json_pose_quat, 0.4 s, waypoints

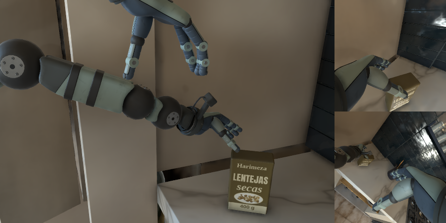R 552 -38 272, 0 0 -100, 100 0 0, 81, tips 13 -10 103, 18 89 104, 3 90 105, -11 90 102. L 793 133 39, 68 -44 -59, -54 -84 -1, 81, tips 13 8 104, 18 -87 105, 3 -87 106, -11 -87 102. Camera 407 -459 392, 31 87 -38, 94 -34 0
{"right": {"position": [0.552, -0.038, 0.272], "rotation": [0.000, -0.707, -0.707, 0.001], "gripper": 0.081, "thumb": [0.013, -0.010, 0.103], "index": [0.018, 0.089, 0.104], "middle": [0.003, 0.090, 0.105], "ring": [-0.011, 0.090, 0.102]}, "left": {"position": [0.793, 0.133, 0.039], "rotation": [0.126, 0.854, -0.253, 0.438], "gripper": 0.081, "thumb": [0.013, 0.008, 0.104], "index": [0.018, -0.087, 0.105], "middle": [0.003, -0.087, 0.106], "ring": [-0.011, -0.087, 0.102]}}

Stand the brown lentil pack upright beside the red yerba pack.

{"left": {"position": [0.825, 0.109, -0.015], "rotation": [0.117, 0.863, -0.253, 0.420], "thumb": [0.013, 0.008, 0.105], "index": [0.018, -0.086, 0.105], "middle": [0.003, -0.087, 0.105]}}
